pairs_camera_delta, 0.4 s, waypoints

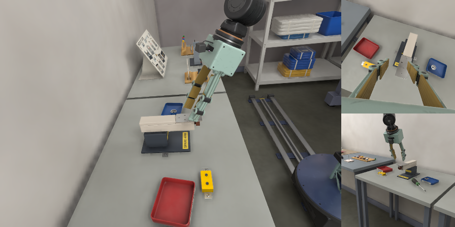R 77 -18 667, -37 80 47, -15 -55 82, 71. Camera 570, -11 -80 -58

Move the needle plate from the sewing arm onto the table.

position x=-1 y=-4 z=+29 rotation rx=+1.7 ry=+8.9 rz=+8.4 grip=-1
